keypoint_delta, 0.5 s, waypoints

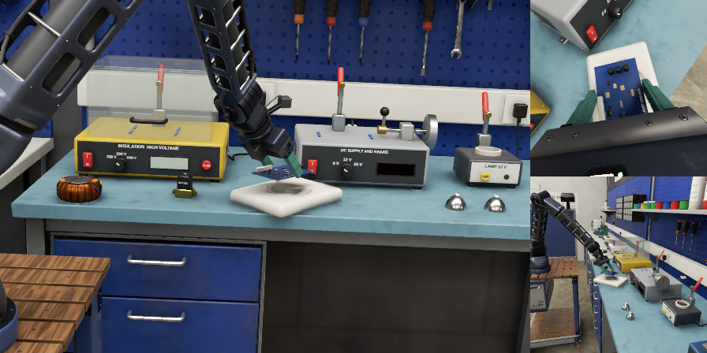R 57 401 1591, 45 75 49, 73 0 -68, 79. Camera 483, 1 26 97, 100 -5 0

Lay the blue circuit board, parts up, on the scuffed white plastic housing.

R511535510505499496497499504
